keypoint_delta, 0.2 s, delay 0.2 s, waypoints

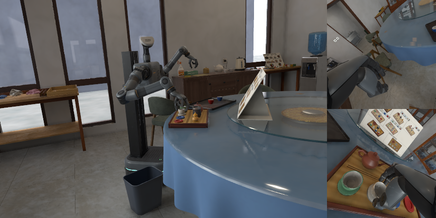R 101 387 1609, -1 100 0, 90 1 -44, 51, tips 16 12 124, 27 80 125, 6 79 125, -13 41 61. L 316 166 2614, -1 100 0, -98 -1 18, 22, tips 17 -28 123, 25 -66 125, 6 -66 124, -13 -40 67. Base. Camera 1212, -2 23 97, 100 7 0

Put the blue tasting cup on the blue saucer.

R504485510497500502507500498t500498500i500503500m500504500r500499505 L500500500495500501504500499t500501500i500500500m500500500r500500500 B500500500
